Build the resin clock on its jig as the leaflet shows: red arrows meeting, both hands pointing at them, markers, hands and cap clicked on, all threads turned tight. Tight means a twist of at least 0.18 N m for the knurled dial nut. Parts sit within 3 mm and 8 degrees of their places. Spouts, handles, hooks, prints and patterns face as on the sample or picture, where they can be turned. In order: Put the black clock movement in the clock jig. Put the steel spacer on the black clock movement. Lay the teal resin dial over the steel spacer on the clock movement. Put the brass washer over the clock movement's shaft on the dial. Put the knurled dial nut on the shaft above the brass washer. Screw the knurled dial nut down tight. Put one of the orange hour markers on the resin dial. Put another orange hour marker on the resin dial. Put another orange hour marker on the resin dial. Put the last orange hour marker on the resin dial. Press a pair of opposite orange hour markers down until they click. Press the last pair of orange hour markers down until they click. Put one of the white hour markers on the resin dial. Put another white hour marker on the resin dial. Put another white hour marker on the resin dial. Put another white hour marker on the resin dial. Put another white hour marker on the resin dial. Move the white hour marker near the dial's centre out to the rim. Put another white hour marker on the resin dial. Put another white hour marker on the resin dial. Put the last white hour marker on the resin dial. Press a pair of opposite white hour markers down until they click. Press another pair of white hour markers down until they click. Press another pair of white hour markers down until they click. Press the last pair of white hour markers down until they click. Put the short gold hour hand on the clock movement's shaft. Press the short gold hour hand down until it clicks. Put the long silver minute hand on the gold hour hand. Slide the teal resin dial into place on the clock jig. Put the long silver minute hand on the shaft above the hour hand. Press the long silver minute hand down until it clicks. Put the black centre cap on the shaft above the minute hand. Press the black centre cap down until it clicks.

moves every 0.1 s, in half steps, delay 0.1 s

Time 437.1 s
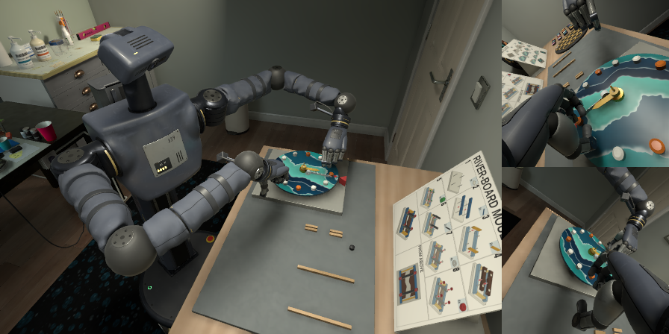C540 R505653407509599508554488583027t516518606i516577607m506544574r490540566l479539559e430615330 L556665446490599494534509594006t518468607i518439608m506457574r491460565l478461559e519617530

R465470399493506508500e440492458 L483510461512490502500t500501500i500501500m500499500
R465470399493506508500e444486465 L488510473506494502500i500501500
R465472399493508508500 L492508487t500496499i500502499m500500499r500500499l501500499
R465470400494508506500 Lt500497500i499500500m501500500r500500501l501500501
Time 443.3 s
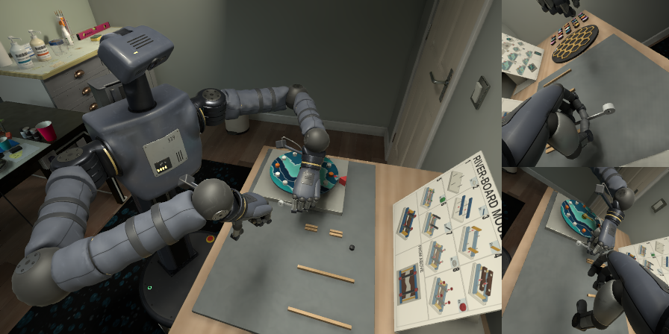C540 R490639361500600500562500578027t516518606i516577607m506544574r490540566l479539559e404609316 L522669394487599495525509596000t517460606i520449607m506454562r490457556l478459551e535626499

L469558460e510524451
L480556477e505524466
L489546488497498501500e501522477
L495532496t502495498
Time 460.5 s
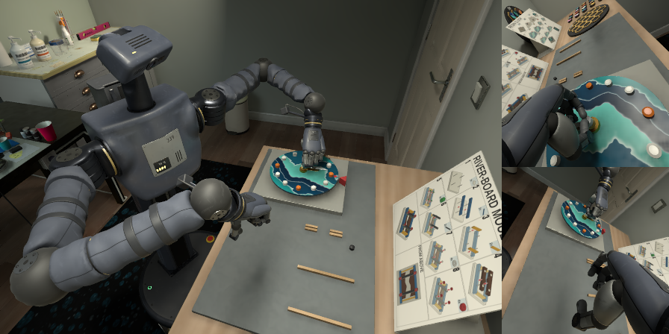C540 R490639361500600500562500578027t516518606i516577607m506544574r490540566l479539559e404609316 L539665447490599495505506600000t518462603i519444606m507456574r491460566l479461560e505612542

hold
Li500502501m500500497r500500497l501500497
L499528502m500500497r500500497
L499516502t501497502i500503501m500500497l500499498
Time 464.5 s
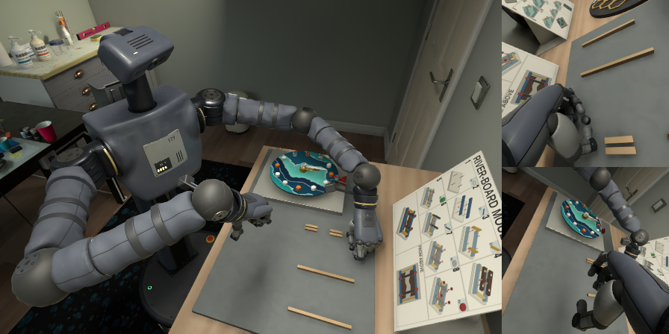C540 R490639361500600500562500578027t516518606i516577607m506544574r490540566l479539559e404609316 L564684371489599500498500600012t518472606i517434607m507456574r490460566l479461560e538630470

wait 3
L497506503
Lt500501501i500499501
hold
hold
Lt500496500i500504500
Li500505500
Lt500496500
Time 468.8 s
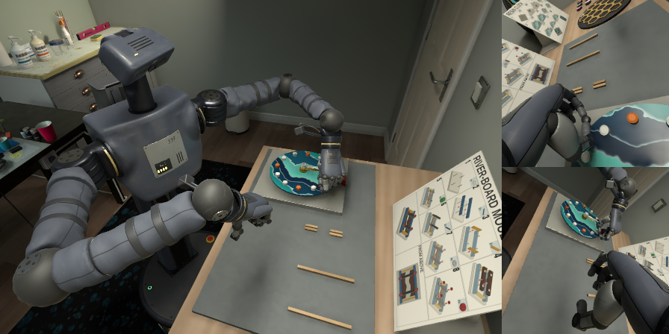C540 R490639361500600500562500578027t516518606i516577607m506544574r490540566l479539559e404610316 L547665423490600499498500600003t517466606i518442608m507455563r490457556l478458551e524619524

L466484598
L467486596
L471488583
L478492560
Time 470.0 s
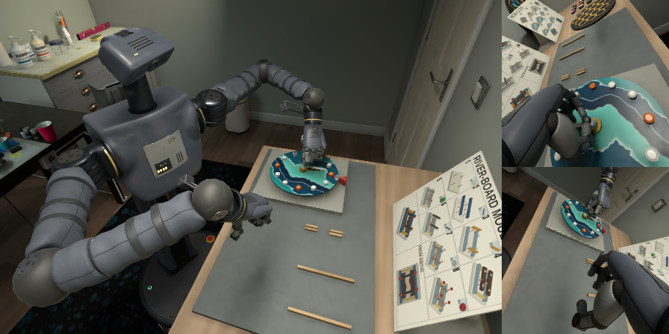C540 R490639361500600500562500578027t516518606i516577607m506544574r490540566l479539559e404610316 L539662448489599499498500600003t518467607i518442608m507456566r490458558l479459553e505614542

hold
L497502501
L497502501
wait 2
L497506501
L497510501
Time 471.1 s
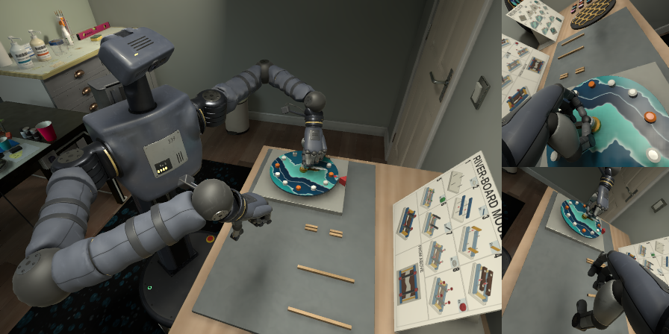C540 R490639361500600500562500578027t516518606i516577607m506544574r490540566l479539559e404610316 L539664447487599499498501600003t518467606i519442607m507456566r490458558l479459553e506614542

hold
Lt500499499i500502499
Lt499500500i500501500
Lt500502500i500498500
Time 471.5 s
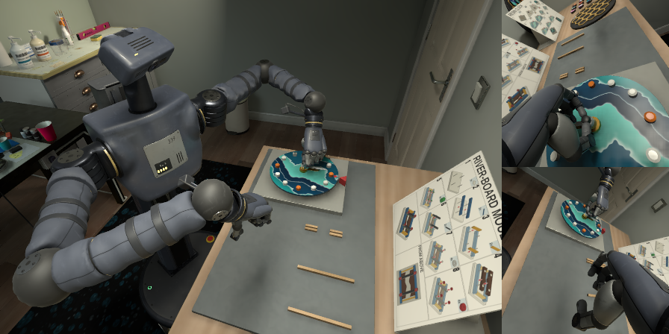C540 R490639361500600500562500578027t516518606i516577607m506544574r490540566l479539559e404610316 L539664447487599499498501600003t518467606i519442607m507456566r490458558l479459553e506614542

Lt500503501i500497500
hold
Lt500502500
Lt500500499i499499500m500501504r500500502l500501502
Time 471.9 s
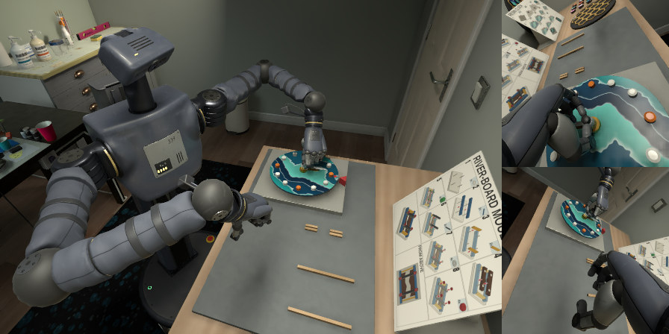C540 R490639361500600500562500578027t516518606i516577607m506544574r490540566l479539559e404610316 L539664447487599499498501600008t517470607i519439608m507456566r490458558l479459553e506614542

Li499499500m500500505l500502503
L497494501498500499500t500499500m500500506l501502503
L497480501492498498500i500499500r500500502l501501503
L496478501493498496500t500495500i501505500m499500503r500502506l500500504
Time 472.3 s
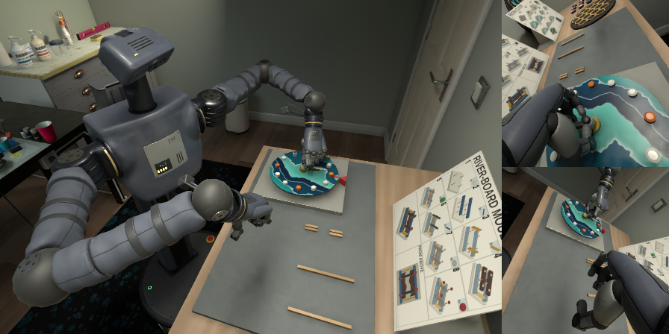C540 R490639361500600500562500578027t516518606i516577607m506544574r490540566l479539559e404610316 L539663447488599498498502600008t517469606i518438608m507456572r490458561l479462556e505614543

L495486503t500495500
L497496501
Lt500498500i500505500m500500501
Li500505500
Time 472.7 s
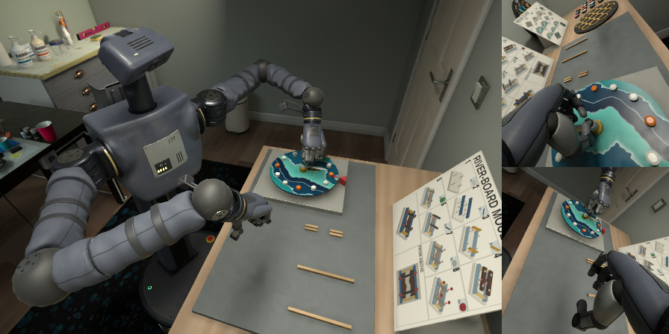C540 R490639361500600500562500578027t516518606i516577607m506544574r490540566l479539559e404610316 L539660447489599496497504600000t518465606i519442608m506456574r490460566l478461560e504613543

Lt500499500i500505500
Lt500498500i501504500
Lt500497500
Lt500496500
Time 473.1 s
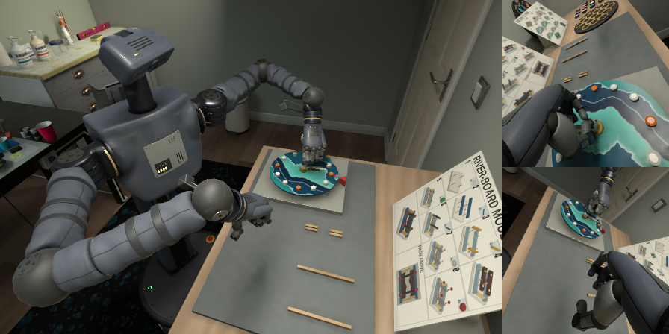C540 R490639361500600500562500578027t516518606i516577607m506544574r490540566l479539559e404610316 L539660447489599496497504600000t517463607i519447608m506457574r490460566l478461560e504613543

Lt500496500
Lt500495500
Lt500498498i500503498m500500499r500500499l500499499
Li500504498m500500497r500500497l501499498
Ll501500497
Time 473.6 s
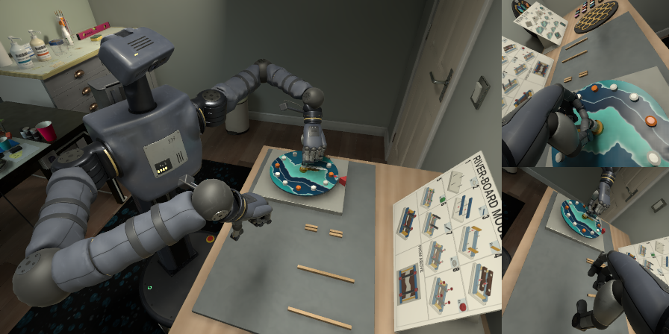C540 R490639361500600500562500578027t516518606i516577607m506544574r490540566l479539559e404610316 L539660447489599496497504600000t517460607i519448608m506456574r490460566l478461559e504613543

L499504502498500499500t501498499m500500497r500500497l501500497
L497506503m500500497
L497510503m500500497r500499498
L497512501l500499499
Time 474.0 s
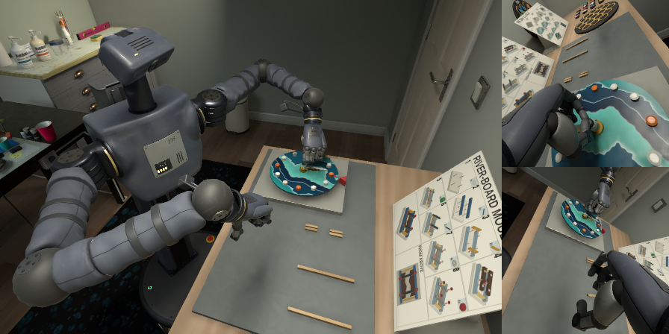C540 R490639361500600500562500578027t516518606i516577607m506544574r490540566l479539559e404610316 L539661447490599495497505600000t517460606i519449608m506456570r490460562l479461556e504613543

L497520501t501496498i501503498
L497528501t501494497i501505497m500500499r499499498l500499498
L499534504502502501500t501493498i501506497m500500497r499500497l500500498
L497534503r500500497l500500498
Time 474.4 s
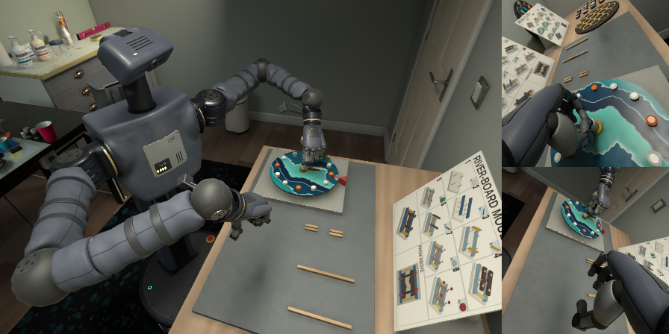C540 R490639361500600500562500578027t516518606i516577607m506544574r490540566l479539559e404610316 L539662447490599494497506600000t518461604i520449606m506456568r490459560l479459555e504613543

Lm500500497r500499497l500499498
Lm500499497l500499498
hold
Lr500499499
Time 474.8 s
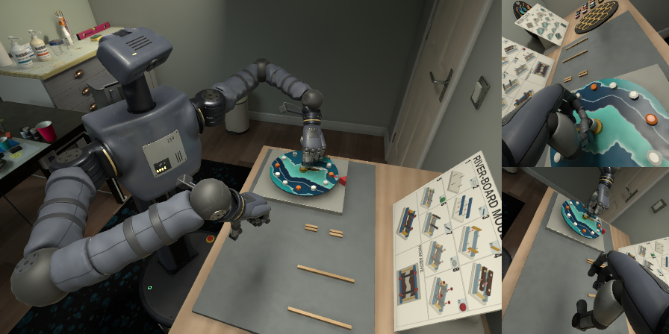C540 R490639361500600500562500578027t516518606i516577607m506544574r490540566l479539559e404610316 L539662447491599494497506600000t517461604i520449605m506456564r490458557l478459552e504613543

Rt499493508i499508510 L497526501r500499499l500500499
Rt500489515i499513518 L497514501
Rt498479517i499523515 L497504501
Rt498477509i501518506 L497498501
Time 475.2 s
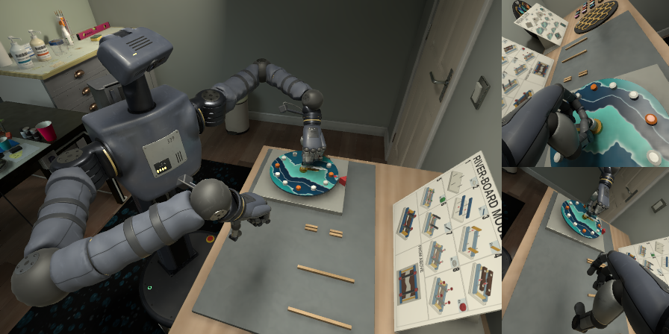C540 R490639361500600500562500578038t516512614i515585619m506544574r490540566l479539559e404610316 L539662447490599495497505600000t517461604i520450606m506455563r490457556l478459551e504613543

Rt501483502i501512499 L497494501
Rt501492498 L497488501
Rt501497499 L497478501t501497502i500502502l500500501
L499468504t502516516i497483516m500501504r500501502l501501503
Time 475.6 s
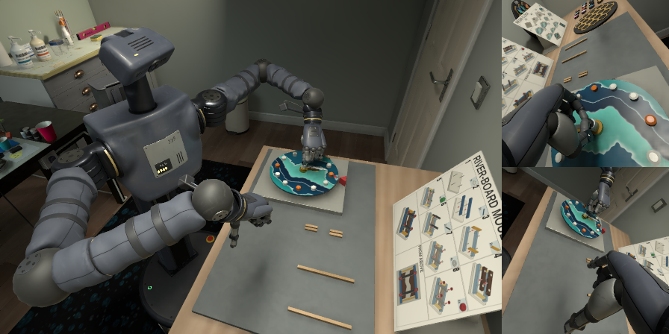C540 R490639361500600500562500578070t516489623i516605624m506544574r490540566l479539559e404610316 L539660447490599495498504600000t517460606i519450607m506455563r490457556l478459551e504613543

L504462520t498540519i494455518m500501505r500502507l501502507
L514462549t497546513i496448510m500501509r500502508l501501505
L523470579t498533502i499464499m500501507r500501506l500501503
L528482595t499518497m500500506r500500504l500500502
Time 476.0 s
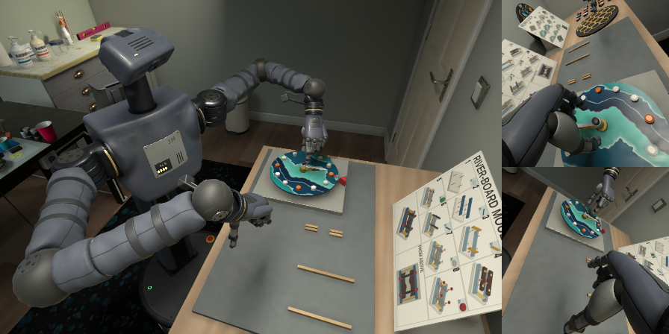C540 R490639361500600500562500578071t515488623i516605624m506544574r490540566l479539559e404610316 L541652453490599495498505600056t516500626i514402626m506457571r490460563l479460557e499612546

L528492602i501496499e471504518
L529496600l500500502
L525498586
L517500564
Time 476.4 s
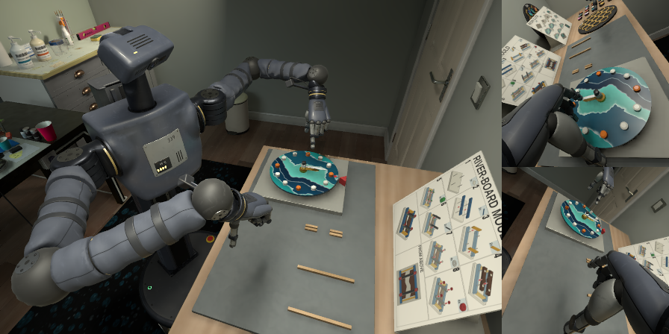C540 R490639361500600500562500578071t515488623i516605624m506544574r490540566l479539559e404609316 L547649474490599495498505600072t515512623i515394623m506457575r490460566l478461559e491613551

L509500537
L503502516l501500500
hold
hold
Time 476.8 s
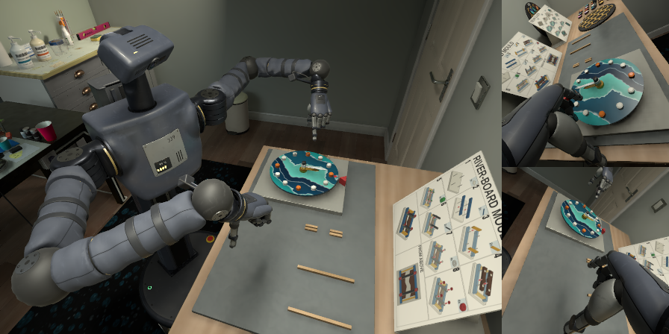C540 R490639361500600500562500578071t515488623i516605624m506544574r490540566l479539559e404609316 L550649481490599495498505600072t515512623i515394624m506457575r490460566l479461559e490613551

hold
hold
hold
hold
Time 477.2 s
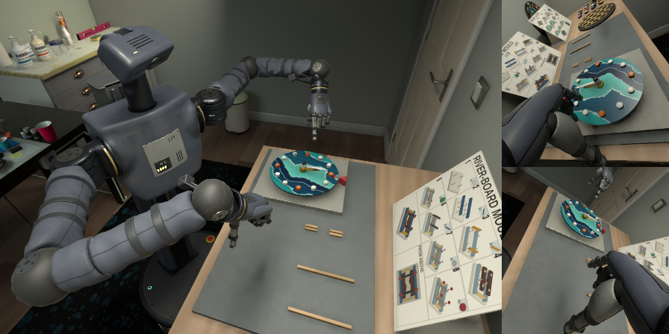C540 R490639361500600500562500578071t515488623i516605624m506544574r490540566l479539559e404609316 L550649481490599495498505600072t515512623i515394624m506457575r490460566l479461559e490613551

hold
hold
hold
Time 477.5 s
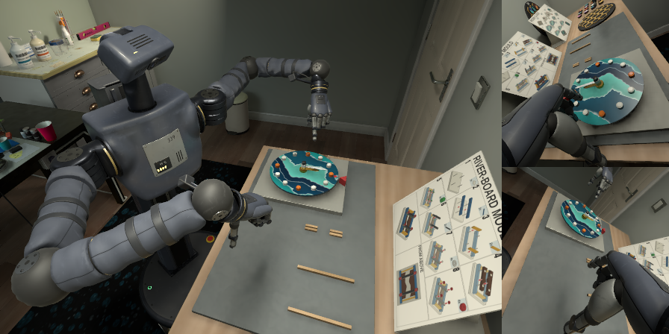C540 R490639361500600500562500578071t515488623i516605624m506544574r490540566l479539559e404609316 L550649481490599495498505600072t515512623i515394624m506457575r490460566l479461559e490613551

hold
hold
hold
hold
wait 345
done
